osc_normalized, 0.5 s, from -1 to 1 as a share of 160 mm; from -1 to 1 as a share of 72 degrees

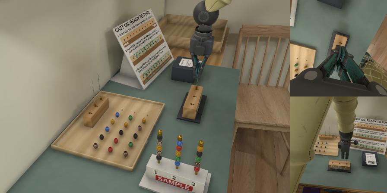R 637 -377 947, 0 0 -100, -100 -9 0, 1. Base. Camera 454 513 1443, 35 -75 -57, -91 -42 0

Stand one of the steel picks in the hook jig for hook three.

[0.001, 0.002, -0.036, 0.001, 0.000, -0.004, 1.00, 0.000, 0.000, 0.000]
